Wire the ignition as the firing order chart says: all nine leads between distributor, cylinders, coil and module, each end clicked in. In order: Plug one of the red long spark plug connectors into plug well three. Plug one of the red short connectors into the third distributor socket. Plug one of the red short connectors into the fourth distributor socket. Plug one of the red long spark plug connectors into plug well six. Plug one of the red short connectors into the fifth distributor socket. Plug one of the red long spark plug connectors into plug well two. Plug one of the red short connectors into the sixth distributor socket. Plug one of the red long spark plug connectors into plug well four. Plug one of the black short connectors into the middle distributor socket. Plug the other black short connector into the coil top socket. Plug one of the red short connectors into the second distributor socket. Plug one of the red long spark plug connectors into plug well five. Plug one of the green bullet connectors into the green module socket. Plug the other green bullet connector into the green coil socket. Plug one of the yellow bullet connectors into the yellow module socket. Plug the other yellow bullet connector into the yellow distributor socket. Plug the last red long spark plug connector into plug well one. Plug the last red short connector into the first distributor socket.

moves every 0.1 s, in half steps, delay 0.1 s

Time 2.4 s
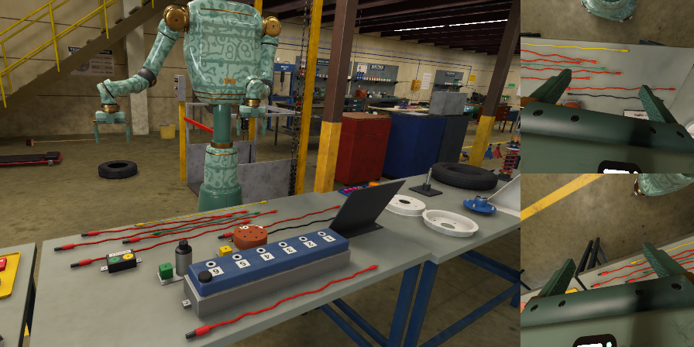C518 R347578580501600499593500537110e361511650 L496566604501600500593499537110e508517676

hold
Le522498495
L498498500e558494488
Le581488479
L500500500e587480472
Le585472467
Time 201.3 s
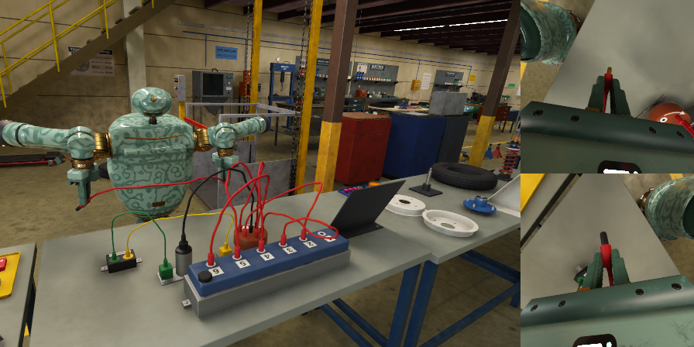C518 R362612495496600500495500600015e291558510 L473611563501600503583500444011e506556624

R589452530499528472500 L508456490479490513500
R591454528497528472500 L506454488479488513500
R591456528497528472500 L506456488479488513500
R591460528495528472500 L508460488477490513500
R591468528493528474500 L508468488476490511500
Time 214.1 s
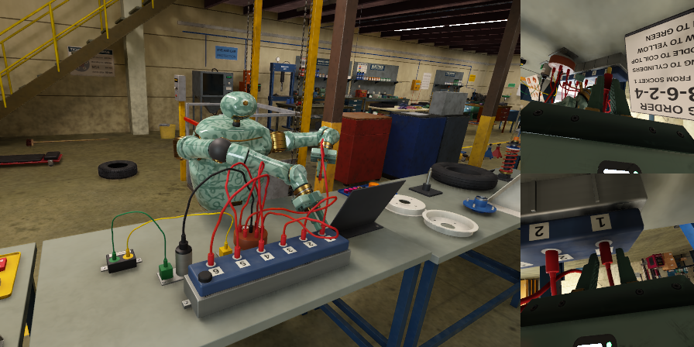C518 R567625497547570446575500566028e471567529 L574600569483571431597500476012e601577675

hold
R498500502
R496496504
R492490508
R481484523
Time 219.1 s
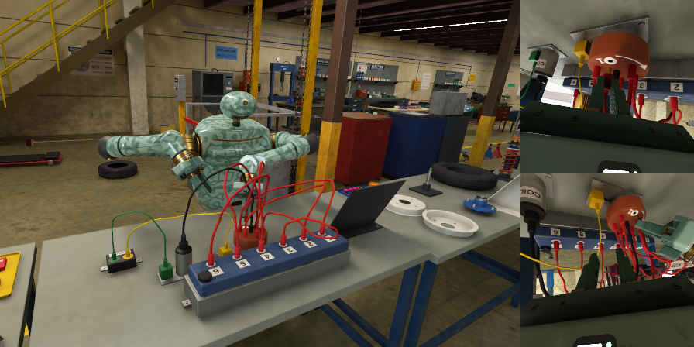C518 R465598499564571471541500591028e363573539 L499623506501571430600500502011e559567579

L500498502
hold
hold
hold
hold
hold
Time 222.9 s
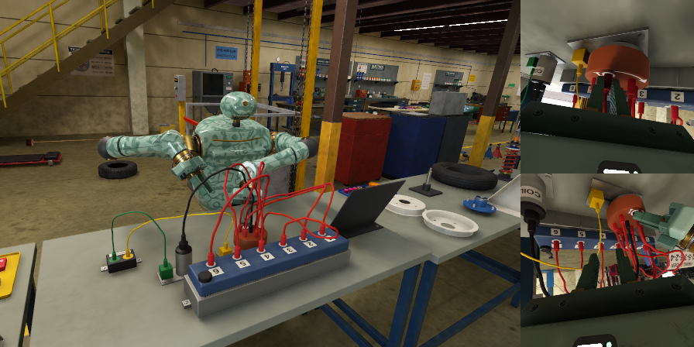C518 R466598499564571471541500591028e363574539 L499629506501571429600500502012e558571578

hold
hold
hold
R494496502500500502500
R484492507502500504500
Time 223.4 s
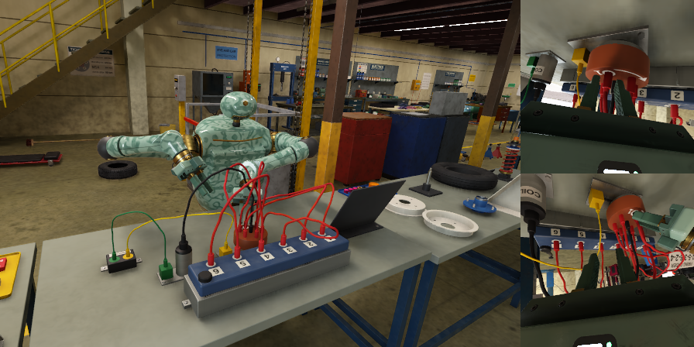C518 R465598499564571471541500591028e363574539 L499629506501571429600500502025e558570579

R470486509504500510500 L500496504
R458480512507500514500 L500490510
R449474514509500518500 L499476522
R443470516509500520500 L499462534
R439470518511500522500 L500446548e513446519
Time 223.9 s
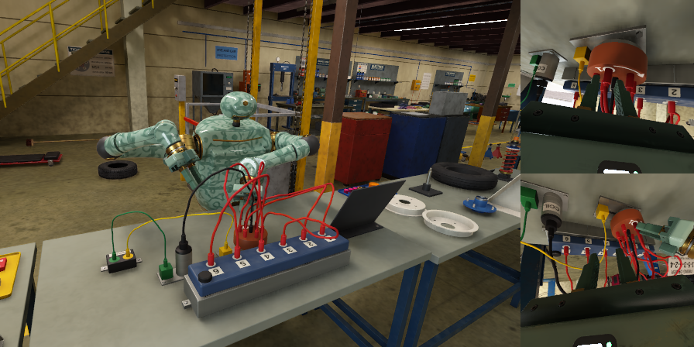C518 R455593501555580475541500591028e361574541 L499625509501570429600500502025e559568579

R439472518511500522500 L498434558
R445474516509500520500 L494428560
R453476514507500516500 L490428558
R466482509504498512500 L486434551
R480490505504500508500 L484444539
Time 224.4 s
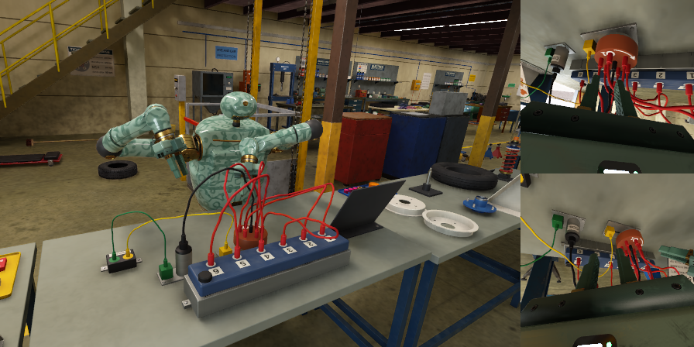C518 R441586505542589481541500591028e361573542 L497607524501570429600500502025e562552586

R490496502502500506500 L487460527
L493478516
L496490506
L498496502
hold
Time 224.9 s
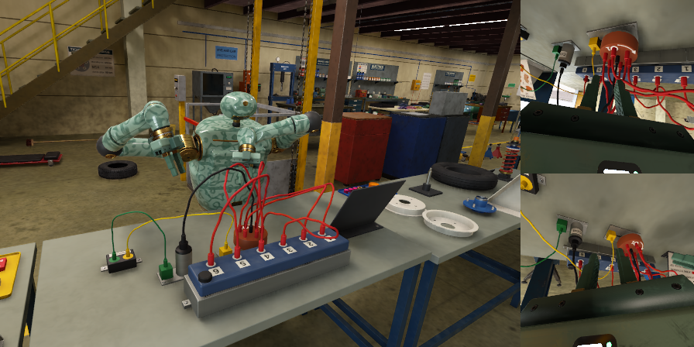C518 R439585506539591483540500592028e361573542 L495600529501570429600500502025e561544590

hold
hold
hold
hold
hold
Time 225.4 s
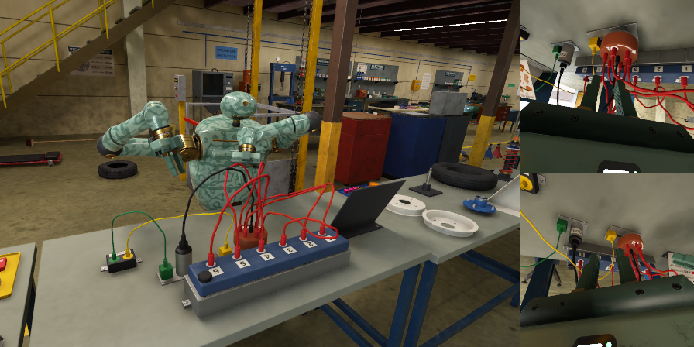C518 R439586506539591483540500592028e361573542 L495600529501571429600500502025e561544589

hold
hold
hold
hold
hold
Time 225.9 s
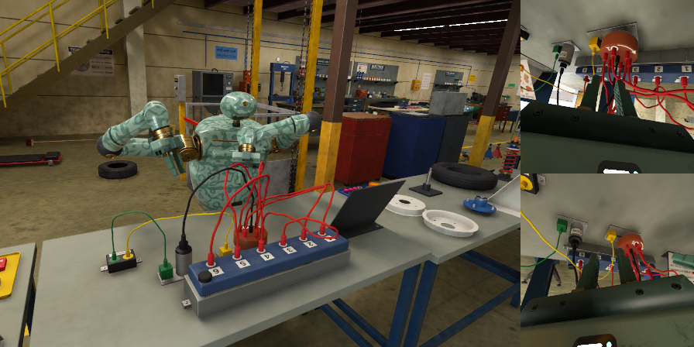C518 R439586506539591483540500592028e361573542 L495600529501571429600500502025e561544589

done
